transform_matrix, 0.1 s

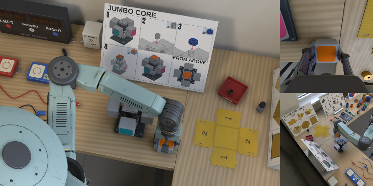R 602 -135 773, 0 0 -100, 36 -93 0, 55. Base. Camera 6 -380 2278, 42 25 -87, 54 -84 1
matrix: 0.933 0.360 0.000 0.602 0.360 -0.933 -0.001 -0.135 -0.001 0.001 -1.000 0.773; gripper: 0.055
base: 0.000 0.000 0.000

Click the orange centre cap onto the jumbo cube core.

matrix: 0.933 0.359 0.000 0.602 0.359 -0.933 -0.001 -0.135 0.000 0.001 -1.000 0.813; gripper: 0.044
